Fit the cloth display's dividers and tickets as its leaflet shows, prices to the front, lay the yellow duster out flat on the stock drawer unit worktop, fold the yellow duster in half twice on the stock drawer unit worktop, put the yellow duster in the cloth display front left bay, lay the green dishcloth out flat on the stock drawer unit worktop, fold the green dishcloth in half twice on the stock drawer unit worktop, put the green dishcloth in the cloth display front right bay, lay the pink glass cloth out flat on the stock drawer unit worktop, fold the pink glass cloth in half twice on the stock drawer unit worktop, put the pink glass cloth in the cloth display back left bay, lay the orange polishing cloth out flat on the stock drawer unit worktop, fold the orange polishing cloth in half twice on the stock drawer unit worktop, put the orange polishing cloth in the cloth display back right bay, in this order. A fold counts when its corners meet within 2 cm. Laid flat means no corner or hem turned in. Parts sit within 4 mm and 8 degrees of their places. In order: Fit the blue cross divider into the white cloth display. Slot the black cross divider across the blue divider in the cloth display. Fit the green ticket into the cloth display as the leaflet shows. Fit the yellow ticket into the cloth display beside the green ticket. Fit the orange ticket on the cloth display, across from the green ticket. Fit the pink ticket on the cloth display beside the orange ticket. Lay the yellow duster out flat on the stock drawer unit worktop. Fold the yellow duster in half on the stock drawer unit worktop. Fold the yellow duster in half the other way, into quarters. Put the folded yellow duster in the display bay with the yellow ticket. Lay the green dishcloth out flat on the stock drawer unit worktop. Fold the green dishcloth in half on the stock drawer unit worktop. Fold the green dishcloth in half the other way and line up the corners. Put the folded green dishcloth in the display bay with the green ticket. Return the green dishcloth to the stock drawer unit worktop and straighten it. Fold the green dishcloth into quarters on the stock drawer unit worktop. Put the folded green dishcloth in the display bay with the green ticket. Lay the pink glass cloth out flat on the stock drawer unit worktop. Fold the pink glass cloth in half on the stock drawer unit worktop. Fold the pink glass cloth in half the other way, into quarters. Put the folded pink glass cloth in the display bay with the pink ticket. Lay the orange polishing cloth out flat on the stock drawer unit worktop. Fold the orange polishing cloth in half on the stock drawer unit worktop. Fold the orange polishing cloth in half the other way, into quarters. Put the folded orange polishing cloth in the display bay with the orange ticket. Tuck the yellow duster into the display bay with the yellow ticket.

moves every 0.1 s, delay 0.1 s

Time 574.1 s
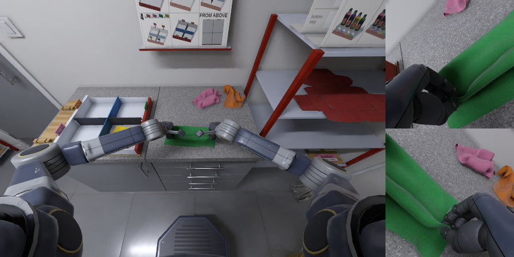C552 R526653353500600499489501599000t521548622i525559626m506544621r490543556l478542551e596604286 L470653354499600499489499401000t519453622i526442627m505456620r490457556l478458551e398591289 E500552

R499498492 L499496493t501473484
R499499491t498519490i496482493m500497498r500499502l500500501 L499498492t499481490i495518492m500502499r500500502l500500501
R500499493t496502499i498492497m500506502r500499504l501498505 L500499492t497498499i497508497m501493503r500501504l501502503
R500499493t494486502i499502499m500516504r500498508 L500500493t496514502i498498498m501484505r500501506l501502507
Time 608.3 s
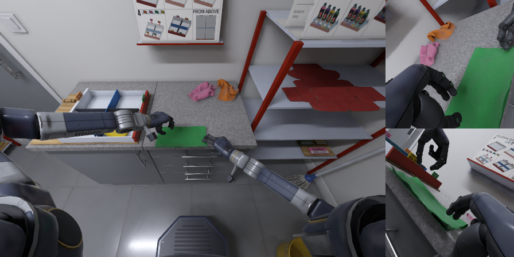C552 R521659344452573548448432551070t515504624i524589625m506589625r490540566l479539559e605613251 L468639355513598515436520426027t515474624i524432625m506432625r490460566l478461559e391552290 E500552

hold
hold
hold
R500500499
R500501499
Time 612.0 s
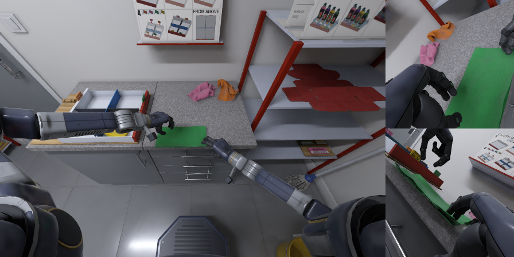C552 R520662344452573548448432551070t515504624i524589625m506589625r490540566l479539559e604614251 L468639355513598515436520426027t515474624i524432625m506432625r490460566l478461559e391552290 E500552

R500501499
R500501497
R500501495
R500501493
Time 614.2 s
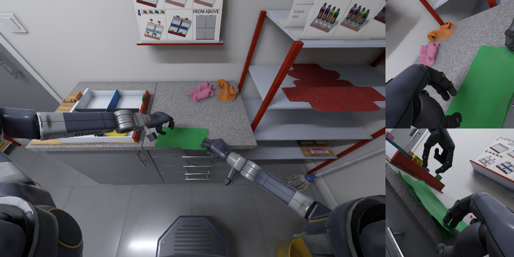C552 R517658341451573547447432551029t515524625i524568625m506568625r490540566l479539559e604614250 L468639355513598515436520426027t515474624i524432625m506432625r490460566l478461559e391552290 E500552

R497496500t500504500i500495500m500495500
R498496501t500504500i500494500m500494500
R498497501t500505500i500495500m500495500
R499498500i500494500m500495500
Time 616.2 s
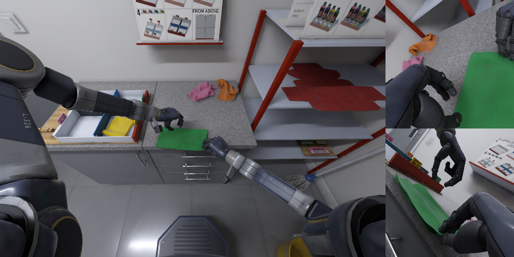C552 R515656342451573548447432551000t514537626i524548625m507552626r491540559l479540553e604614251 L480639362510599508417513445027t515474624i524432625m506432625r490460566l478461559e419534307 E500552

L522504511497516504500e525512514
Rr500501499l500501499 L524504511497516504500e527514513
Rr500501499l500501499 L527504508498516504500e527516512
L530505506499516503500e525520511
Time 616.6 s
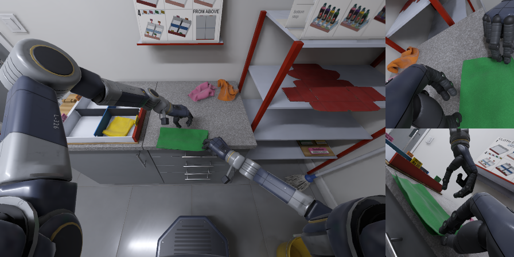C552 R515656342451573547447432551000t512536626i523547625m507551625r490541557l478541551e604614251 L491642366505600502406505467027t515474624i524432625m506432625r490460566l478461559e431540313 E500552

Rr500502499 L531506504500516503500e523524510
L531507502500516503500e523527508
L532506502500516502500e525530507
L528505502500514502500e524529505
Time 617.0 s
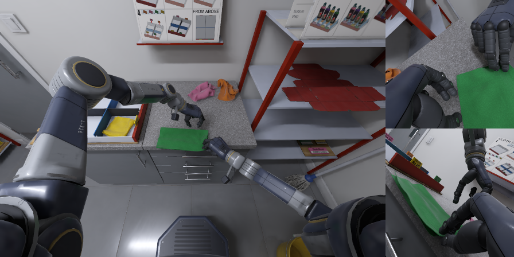C552 R515656342451573548447432551000t512536626i523547624m507551625r490543556l478541551e604614251 L505645368501600500400501491027t515474624i524432625m506432625r490460566l478461559e441551317 E500552

L520504501500510502500e520523503
L511502500500506501500e513516502
L504501500e506509501
hold
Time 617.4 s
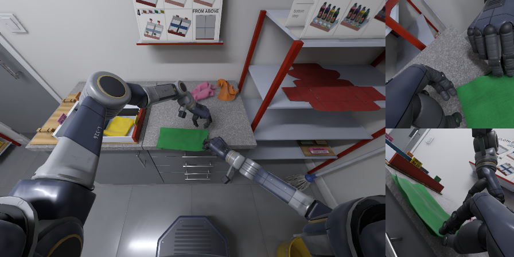C552 R515656342451573547448432551000t512536626i523546624m507551625r490543556l478541551e604614251 L511646369499600500400499502027t515474624i524432625m506432625r490460566l478461559e447558318 E500552

L499499499
hold
hold
hold
hold
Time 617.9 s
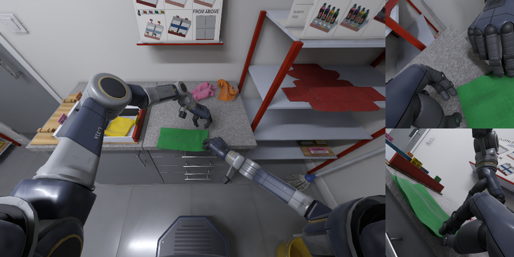C552 R515657342451573547448432551000t512536626i523546624m507550625r490543556l478541551e604614251 L511646369499600500400499502027t515474624i524432625m506432625r490460566l478461559e447558318 E500552

hold
hold
hold
hold
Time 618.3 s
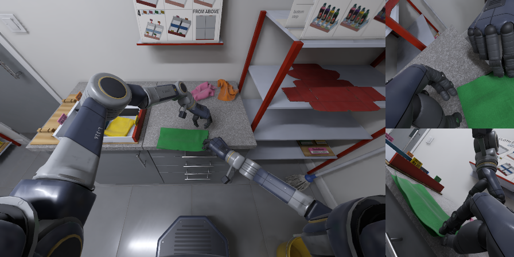C552 R515657342451573547447432551000t512536626i523546624m507550624r490543556l478541551e604614251 L511646369499600500400499502027t515474624i524432625m506432625r490460566l478461559e447558318 E500552

hold
hold
hold
hold
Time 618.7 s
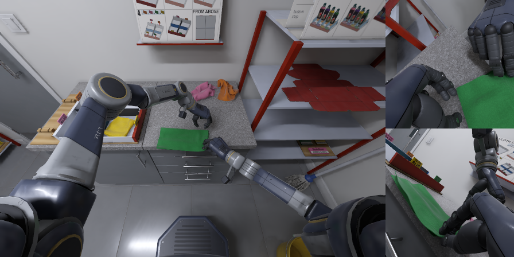C552 R515657342451573547447432551000t512535626i523546624m507550624r490543556l478541551e604614251 L511646369499600500400499502027t515474624i524432625m506432625r490460566l478461559e447558318 E500552

hold
hold
hold
hold
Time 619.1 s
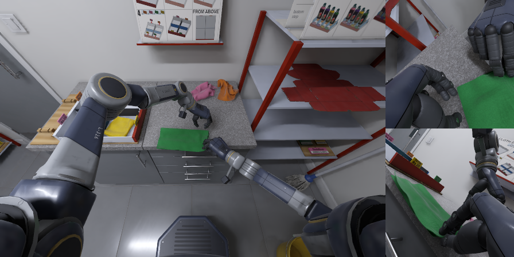C552 R515657342451573547447432551000t512535626i523546624m507549624r490543556l478541551e604614251 L511646369499600500400499502027t515474624i524432625m506432625r490460566l478461559e447558318 E500552

Rm498483491
hold
hold
hold
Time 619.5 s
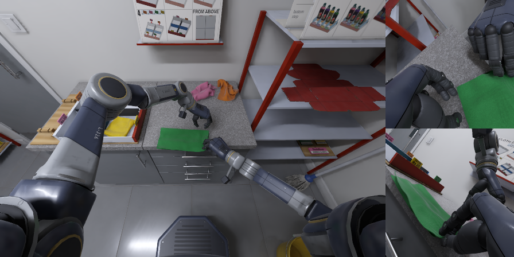C552 R515657342451573547447432551000t512535626i523546624m506549624r490543556l478541551e604614251 L511646369499600500400499502027t515474624i524432625m506432625r490460566l478461559e447558318 E500552

hold
hold
hold
hold
hold
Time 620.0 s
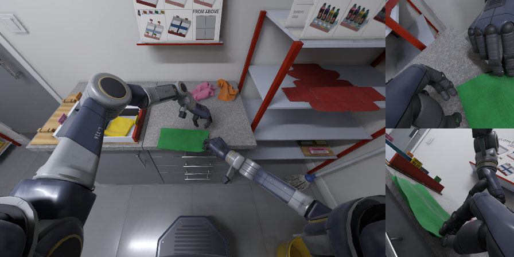C552 R515657342451573547447432551000t512535626i523545624m506549624r490543556l478541551e604614251 L511646369499600500400499502027t515474624i524432625m506432625r490460566l478461559e447558318 E500552

hold
hold
hold
hold
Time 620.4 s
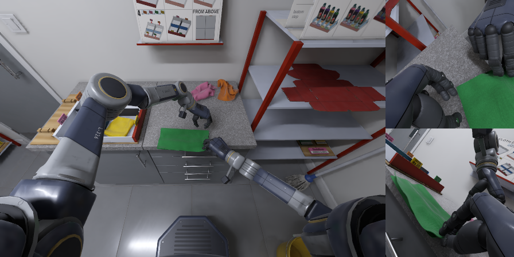C552 R515657342451573547447432551000t512534626i523545624m506548624r490543556l478541551e604614251 L511646369499600500400499502027t515474624i524432625m506432625r490460566l478461559e447558318 E500552

hold
hold
hold
hold
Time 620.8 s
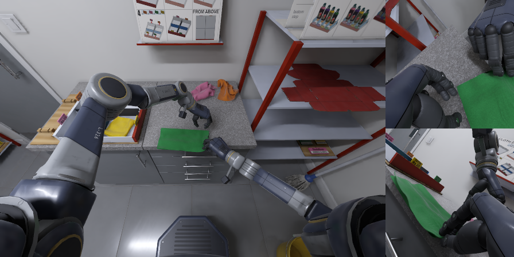C552 R515657342451573547447432551000t512534626i523545624m506548624r490543556l478541551e604614251 L511646369499600500400499502027t515474624i524432625m506432625r490460566l478461559e447558318 E500552

hold
hold
hold
hold
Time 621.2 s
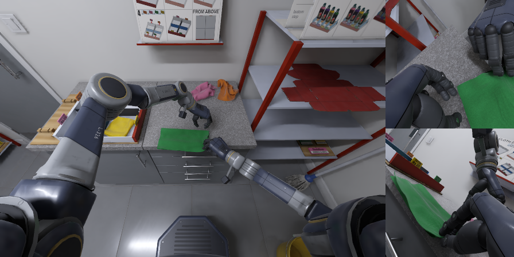C552 R515657342451573547447432551000t512534626i523545624m506548624r490543556l478541551e604614251 L511646369499600500400499502027t515474624i524432625m506432625r490460566l478461559e447558318 E500552

hold
hold
hold
hold
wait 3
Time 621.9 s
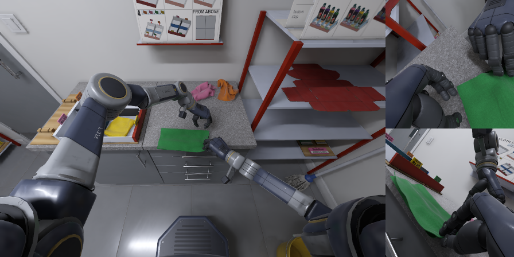C552 R515657342451573547447432551000t511534626i523545624m506548623r490543556l478541551e604614251 L511646369499600500400499502027t515474624i524432625m506432625r490460566l478461559e447558318 E500552

hold
hold
hold
hold
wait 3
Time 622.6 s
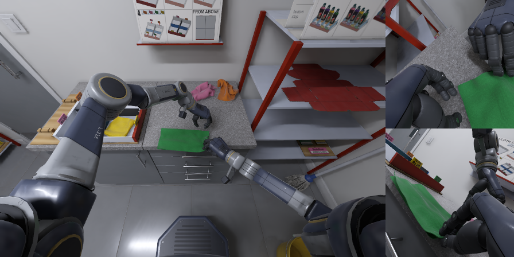C552 R515657342451573547447432551000t511534626i523545624m506548624r490543556l478541551e604614251 L511646369499600500400499502027t515474624i524432625m506432625r490460566l478461559e447558318 E500552

hold
hold
hold
hold
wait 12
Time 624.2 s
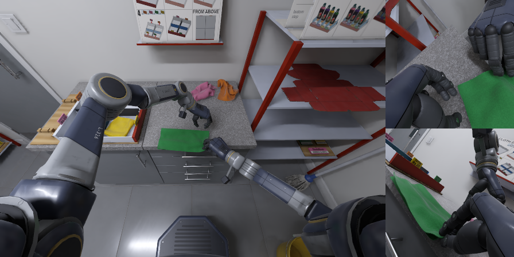C552 R515657342451573547448432551000t511534626i523545624m506548623r490543556l478541551e604614251 L511646369499600500400499502027t515474624i524432625m506432625r490460566l478461559e447558318 E500552

L502501498500501500500
Re500500503 L505503496500502500500e502509500
L508505493500503499500e501512500
L509505493500504499500e502513499
L510505492500504499500e504513500
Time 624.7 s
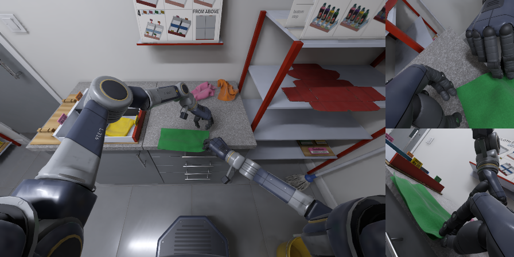C552 R515657342451573547447432551000t511534626i523545624m506548623r490543556l478541551e604614251 L513648368500600500400500504027t515474624i524432625m506432625r490460566l478461559e447561318 E500552

L510506493500504499500
L507509494
L503511497
L500510498
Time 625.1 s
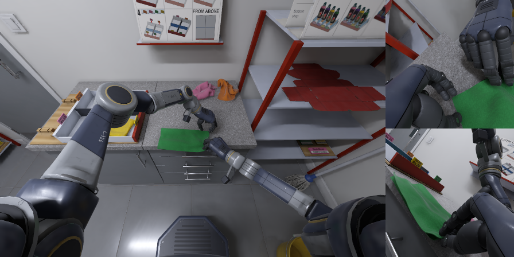C552 R515656342451573547447432551000t511534626i522545624m506548623r490543556l478541551e604613251 L517650365501600500400501510027t515474624i524432625m506432625r490460566l478461559e449565317 E500552

L500507497
hold
L499501499
hold
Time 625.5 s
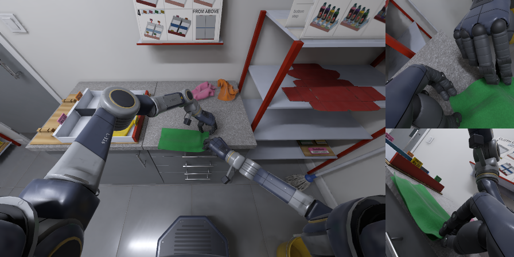C552 R515656342451573547447432551000t511534626i523545624m506548623r490543556l478541551e604614251 L518654365501600500400501510027t515474624i524432625m506432625r490460566l478461559e450567317 E500552

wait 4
L499499500
hold
hold
L499500499
hold
L499500499
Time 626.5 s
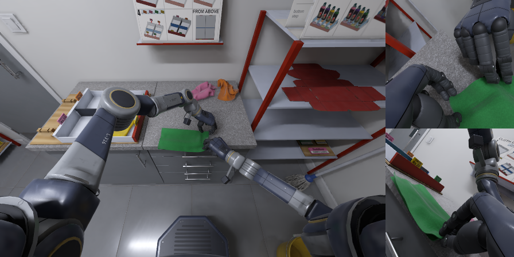C552 R515656342451573547447432551000t511534626i523545624m506548623r490543556l478541551e604614251 L518654365501600500400501510027t515474624i524432625m506432625r490460566l478461559e450567317 E500552

L499501499
L499502499
L499502499
L499502499t501494499i500502500m500502500
L499502499t502480495i499509498m500509497r500500497l501500498
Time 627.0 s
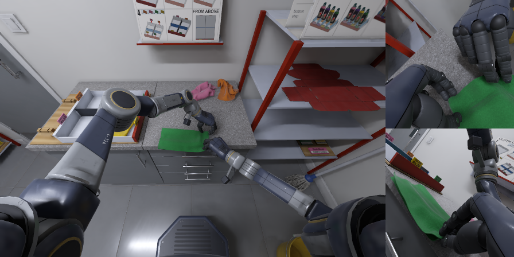C552 R515656342451573547447432551000t511534626i523545624m506548623r490543556l478541551e604614251 L517655365501600500400501510027t515474624i524432625m506432625r490460566l478461559e450568317 E500552

L500502499t503468488i498515495m499515494
L500502499t503470487i498515495m499515494r500500497l501500497
L499501499t501487495i499508498m500508498r500500497
L498501499t500496499i500504500m500503500r500500497l501500498
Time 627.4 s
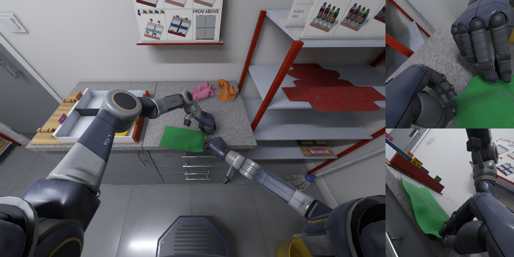C552 R515656342451573547447432551000t511534626i523545624m506548623r490543556l478541551e604614251 L518656365501600500400501510000t517455619i523441623m506441622r490460563l479461557e451569317 E500552

L499502500t499500500i500502500m500502500r500500497l500500498
Lt499502501i500501500m500501500r500500497l500500498
Lt499504502i500500501m500500501l500500498
L498502499t498506503i500499501m500499501r500499498l500499498
